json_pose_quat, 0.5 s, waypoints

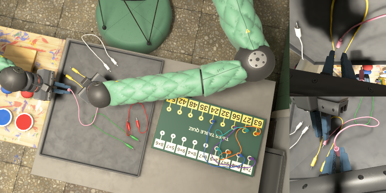R 641 -229 87, 6 64 -77, 100 -9 0, 11. L 609 -152 58, -35 -40 -85, 76 -65 0, 16. Base. Camera 801 86 1137, -13 0 -99, -1 100 0
{"right": {"position": [0.641, -0.229, 0.087], "rotation": [0.230, -0.695, -0.634, -0.251], "gripper": 0.011}, "left": {"position": [0.609, -0.152, 0.058], "rotation": [0.116, 0.873, 0.401, -0.251], "gripper": 0.016}, "base": [0.000, 0.000, 0.000]}

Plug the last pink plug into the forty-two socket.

{"right": {"rotation": [0.229, -0.695, -0.634, -0.251], "gripper": 0.000}, "left": {"position": [0.608, -0.152, 0.021], "rotation": [0.107, 0.885, 0.374, -0.255]}}
